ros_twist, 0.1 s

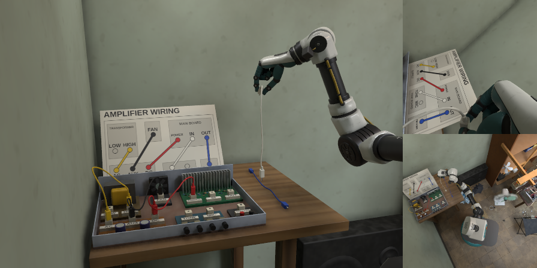R 565 -464 338, 40 -10 -91, 91 18 38, 0, tips 16 37 124, 16 59 125, 7 45 63, -10 43 56, -22 42 51. Base. Camera 212 558 440, 48 -85 -22, -87 -49 -2

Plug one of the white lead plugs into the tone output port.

twist: {linear: {x: 0.072, y: 0.137, z: 0.000}, angular: {x: 0.24, y: -0.15, z: -0.35}}
gripper: {position: 0.000}
thumb: {thumb_x: 0.000, thumb_y: 0.000, thumb_z: 0.000}
index: {index_x: 0.000, index_y: 0.000, index_z: 0.000}
middle: {middle_x: 0.000, middle_y: 0.000, middle_z: 0.000}
ring: {ring_x: 0.000, ring_y: 0.000, ring_z: 0.000}
little: {little_x: 0.000, little_y: 0.000, little_z: 0.000}
cmd_vel: {linear: {x: 0.000, y: 0.000}, angular: {z: 0.00}}
